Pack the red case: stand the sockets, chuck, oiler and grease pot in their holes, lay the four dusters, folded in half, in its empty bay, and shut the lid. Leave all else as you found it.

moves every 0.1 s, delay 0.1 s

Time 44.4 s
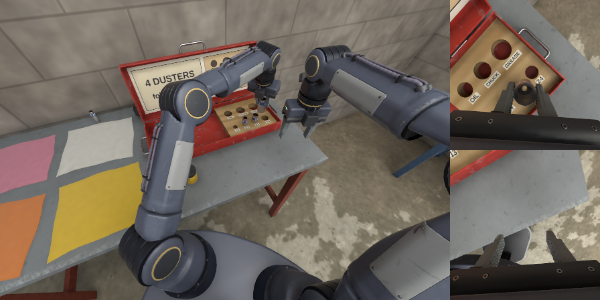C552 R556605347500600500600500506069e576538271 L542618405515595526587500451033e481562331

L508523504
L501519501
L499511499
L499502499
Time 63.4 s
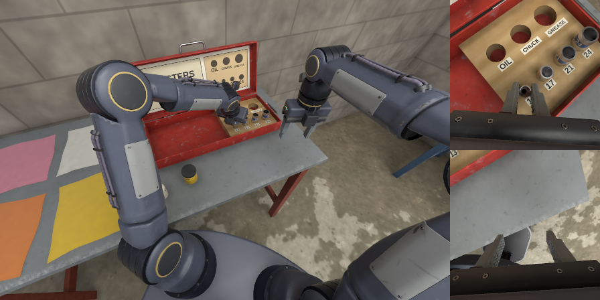C552 R556605347500600500600500506069e576538271 L512633394519587546593500463018e454544316

L499503499
L499503499
L500503499
L500503499
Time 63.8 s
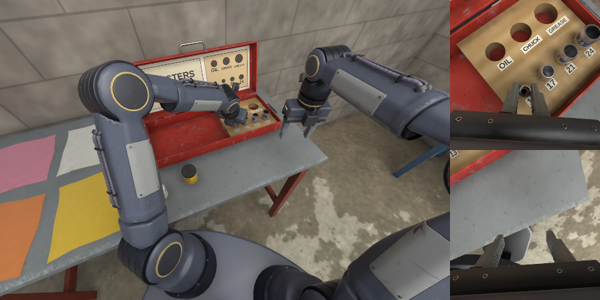C552 R556605347500600500600500506069e576538271 L512634394519587546593500463018e455545316

L500503499
L500503499
L500502499
hold
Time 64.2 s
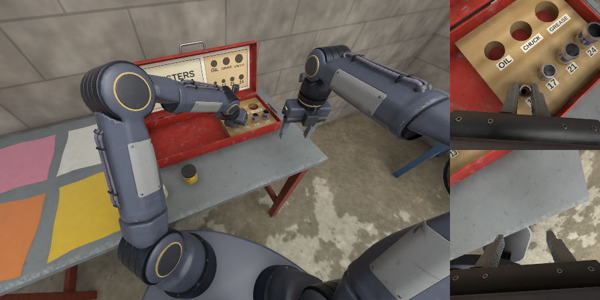C552 R556605347500600500600500506069e576538272 L512636394519587547593500463018e455545317

L500499499
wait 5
L500499499500500500513
hold
hold
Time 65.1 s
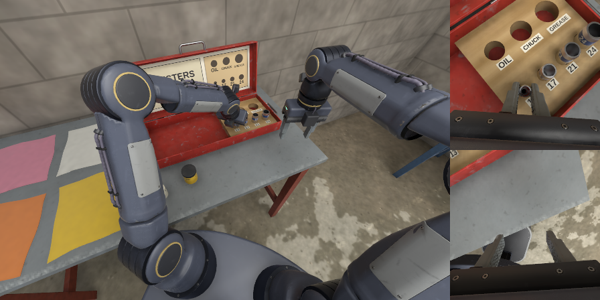C552 R556605347500600500600500506069e576538271 L512636394518587546593500463018e455545317

hold
hold
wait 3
L498490495
L496479491
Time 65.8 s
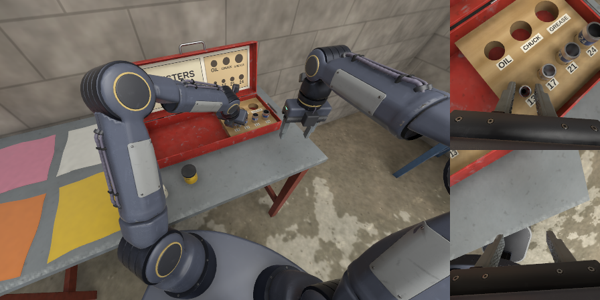C552 R556605347500600500600500506069e576538271 L512636394518587546593500463031e455545317

L494468486
L489463484500500500504
L478467482
L467477482500500500509
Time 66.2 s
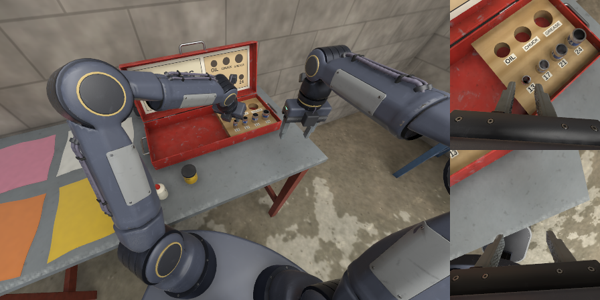C552 R556605347500600500600500506069e576538271 L510623389519587546593500463031e450540309

L461487483
L460494485501500500506
L459497485
L457497485500500500505
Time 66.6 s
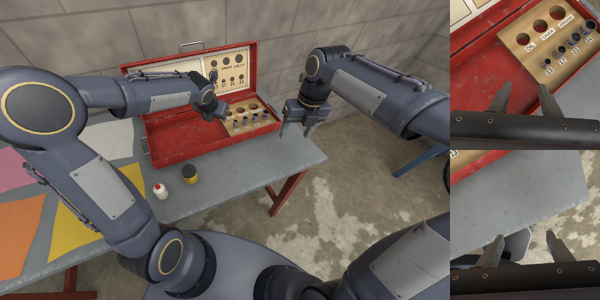C552 R556605347500600500600500506069e576538272 L491617381519586547593500463045e439536296

L457496485500500500500
L456496484501500500505
L458496484
L457496485500500500505
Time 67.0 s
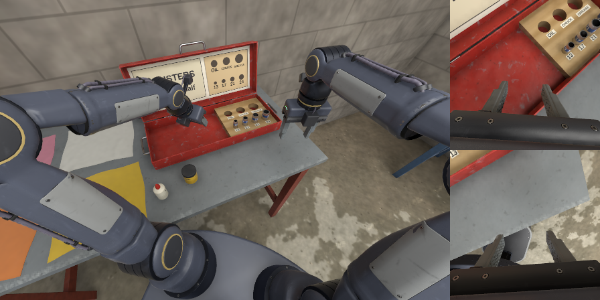C552 R556605347500600500600500506069e576538272 L473615374519586548593500463055e433535281

L457496486500500500500
L458497488501500501506
L457498489
L455498491500500500504
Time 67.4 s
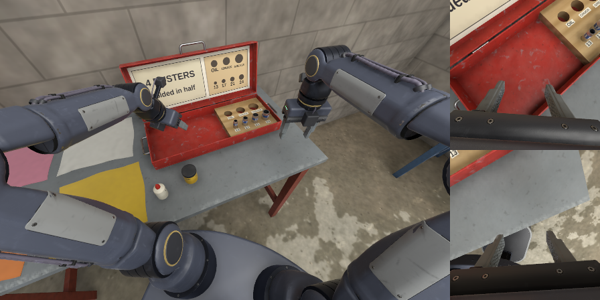C552 R556605347500600500600500506069e576538272 L456614369519585549593500463066e432534269

L454498493501501500500
L454499495501502500500
L456499498501503500500
L457500501502504499500
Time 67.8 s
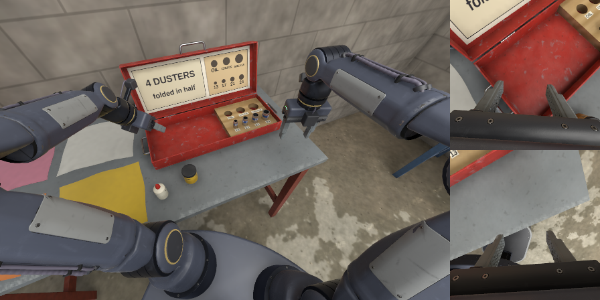C552 R556605347500600500600500506069e576538272 L434614366521584549592500461070e432534265

L456501503502505499500
L457502506502505499500
L458502509503506500500
L458503510503506500500
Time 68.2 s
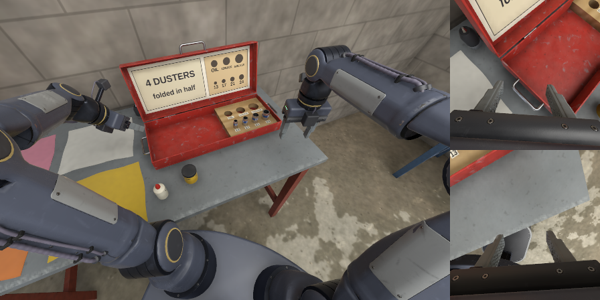C552 R556605347500600500600500506069e576538272 L415614368526582550589499455070e432534273

L459503512502505499500
L460504515502505499500
L464507520503506499500
L467510524503506499500
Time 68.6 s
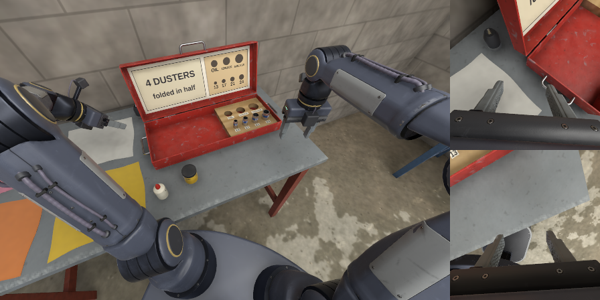C552 R556605347500600500600500506069e576538272 L397616374532580550585500447070e430538291

L472512529503508499500
L479514533503510498500
L486516535503510498500
L491517536503509499500
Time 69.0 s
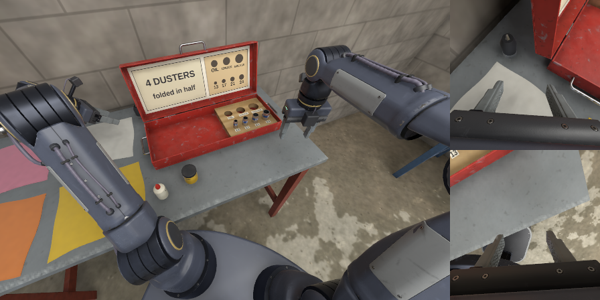C552 R556605347500600500600500506069e576538272 L385623388541577548577499436070e421552310

L495515535503508499500
L498513532502507498500
L499511525502506499500
L500508518502505500500
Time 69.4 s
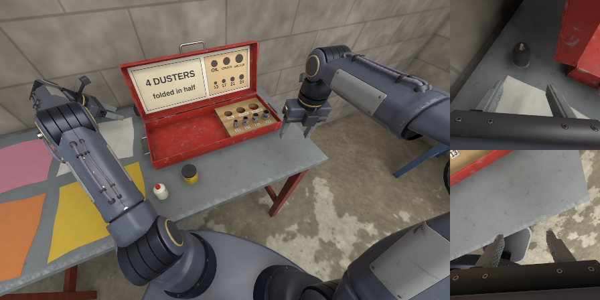C552 R556605347500600500600500506069e577538271 L383630403549575545568499427070e412571323

L500503509
L501499503
hold
hold
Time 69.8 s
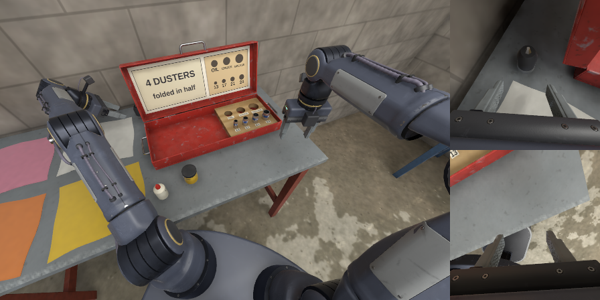C552 R556605347500600500600500506069e577538271 L383632406550575544566500425070e410579326

L505501502
L509504506500501500495
L514506510500502499500
L517507513500502499492
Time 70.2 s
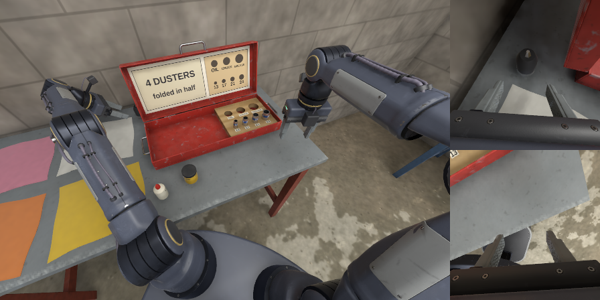C552 R556605347500600500600500506069e577538271 L385633409551574543565500424070e410579327

L518506514500502500500
L517507513500502500500
L517506512501502500500
L515505510
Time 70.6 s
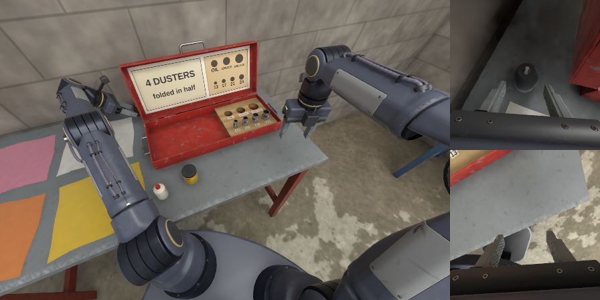C552 R556605347500600500600500506069e577538271 L393637415553574542562500422062e412584331

L513502508
L510501505
L505500502
L502499500
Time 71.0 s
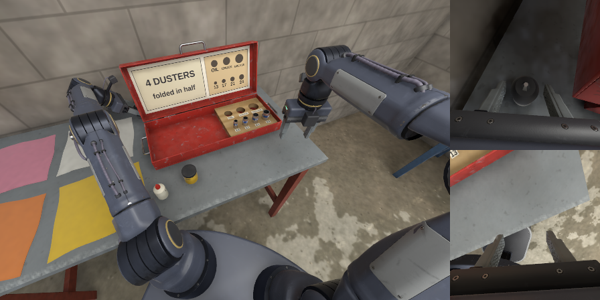C552 R556605347500600500600500506069e576538271 L398638419553574542562500422062e415584333

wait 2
L501499498500500500460
L500499498500500500460
L500498499500500500460
L501498499500500500460
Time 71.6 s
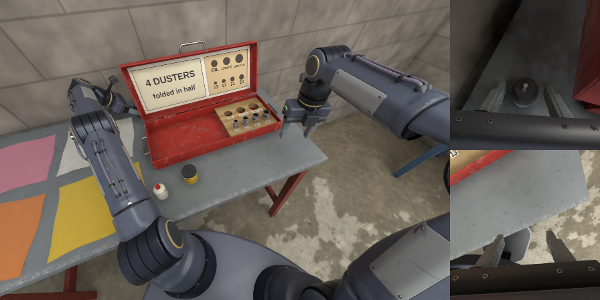C552 R556605347500600500600500506069e577538271 L398638419553574542562500422057e415584333

L501499499500500500460
L501499499500500500490
L501499499500500500490
L501499499500500500490
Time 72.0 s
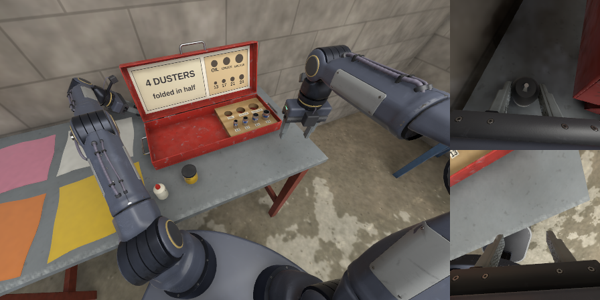C552 R556605347500600500600500506069e577538271 L398638419553574542562500422043e415585333

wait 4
L497491495
L491483490
L482477483501498501500
L475477476501496500500
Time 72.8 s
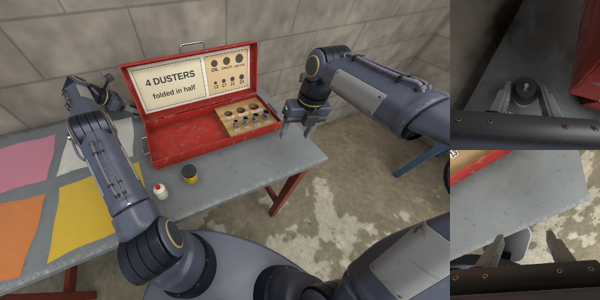C552 R556605347500600500600500506069e577538271 L395635416553574541562499422043e414584332

L475479471500495500500
L479482469500495500500
L486483465500494500500
L493483462500493500500e510462477
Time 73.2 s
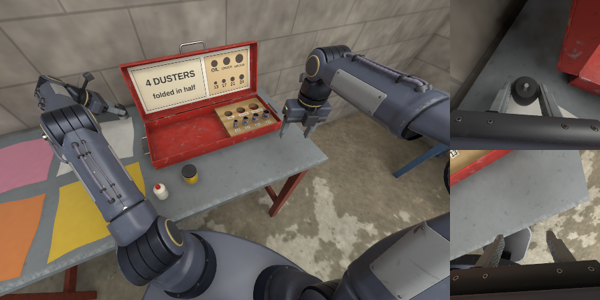C552 R556605347500600500600500506069e577538271 L385627404549574546568500427043e412573324

L500483462500493500500
L506485462500494500500
L512486463500494500500
L518486466500493500500
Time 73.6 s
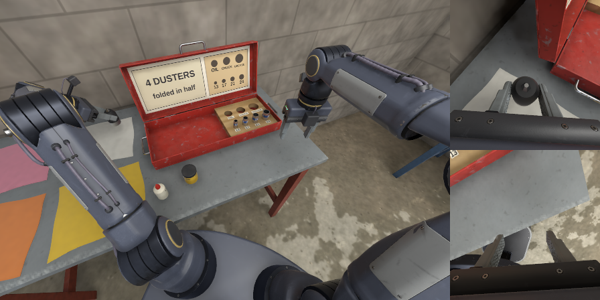C552 R556605347500600500600500506069e577538271 L385621388544574551576500435043e417556312

L526487470500494500500
L532489475500495500500
L536491482500495500500
L539492486500495500500
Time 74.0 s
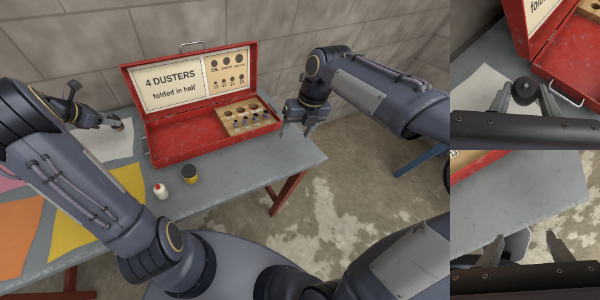C552 R556605347500600500600500506069e577538272 L395617377539574554581500441043e426542297

L540494491500496499500
L540494494500496499500
L541495496500496500500
L541495497500496500500
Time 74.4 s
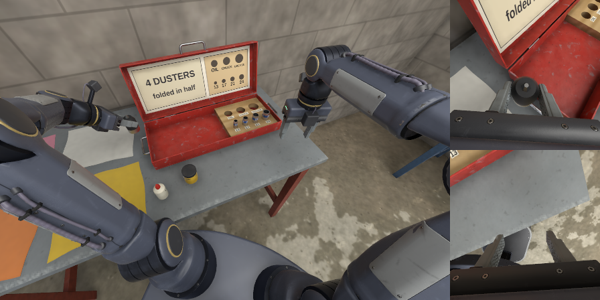C552 R556605347500600500600500506069e576538272 L415615373535574557586500448043e431535282

L541495500500497500500
L540495503500497500500
L540496506500497500500
L541497508501497499500
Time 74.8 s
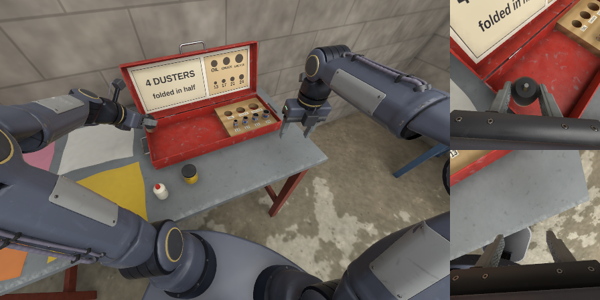C552 R556605347500600500600500506069e576538272 L433614374531575559588500453043e432534273

L540497510
L539497511500501500500
L537497513
L538497516
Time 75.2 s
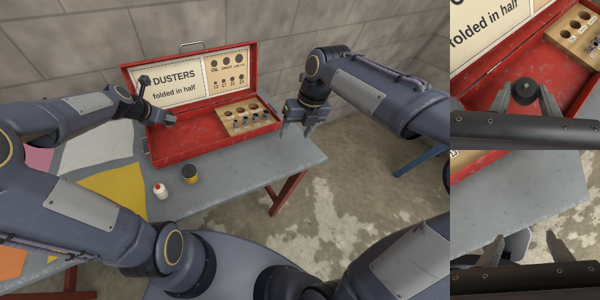C552 R556605347500600500600500506069e576538272 L450614380531574559589500454043e432534274

L538498517501501499500
L538498519501502499500
L536498520
L535498520500501500500
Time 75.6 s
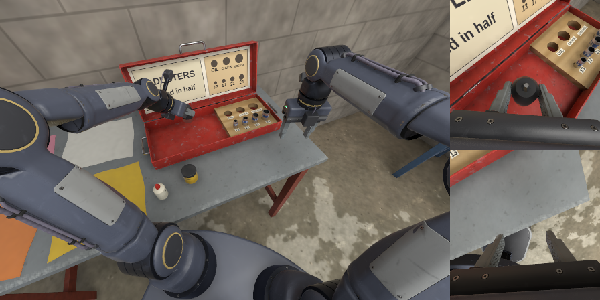C552 R556605347500600500600500506069e576538272 L464614387532574559588500452043e433535283

L535498520
L535498520501501500500
L535498520501501500500
L536498521500501500500
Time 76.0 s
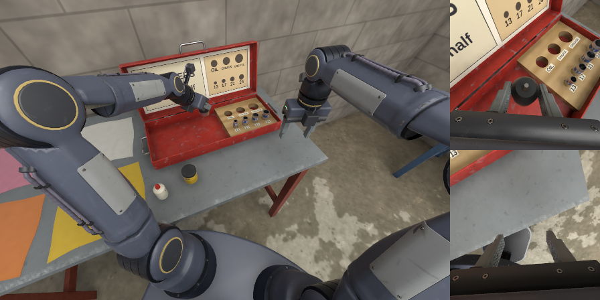C552 R556605347500600500600500506069e576538271 L481614398533574558587500451043e438536295

L535498521500501500500
L536498521
L535498520501501500500
L534498520501502500500
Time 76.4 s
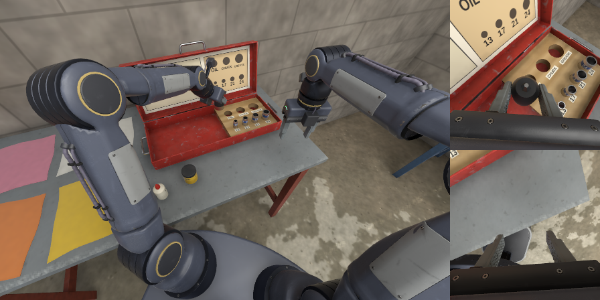C552 R556605347500600500600500506069e576538271 L497614408533575558587500450043e448539306

L535498520
L534499520500501499500
L533503519
L530510517501501500500
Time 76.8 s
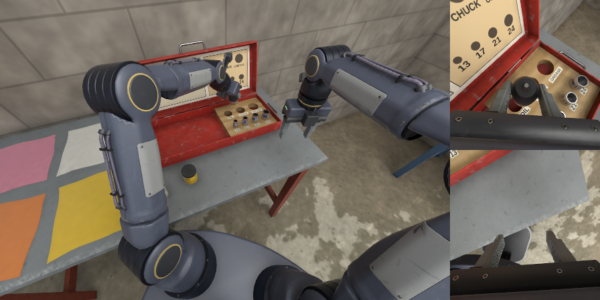C552 R556605347500600500600500506069e576538271 L512615418535575557586500448043e458544316

L521518511
L511525506
L503524502
L501518499
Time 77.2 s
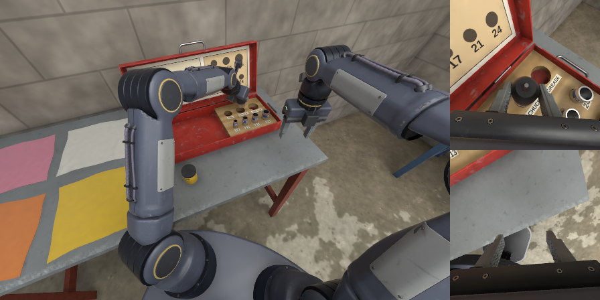C552 R556605347500600500600500506069e576538271 L520624422535574557585500447043e466550323

L500508498
L500501499
hold
hold
hold
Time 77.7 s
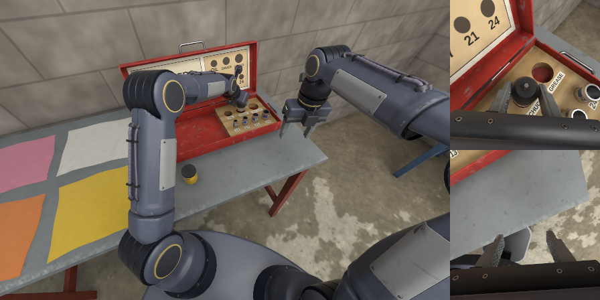C552 R556605347500600500600500506069e576538271 L520628423535574557585500448043e467552325

L499499498
L499501498
L499503498
L499503499
L500503499
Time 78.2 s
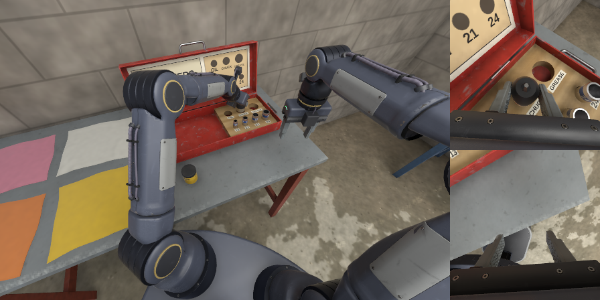C552 R556605347500600500600500506069e576538271 L520630422535574557585500447043e467552325

L500503499
L500503498
L499503499
L499503499
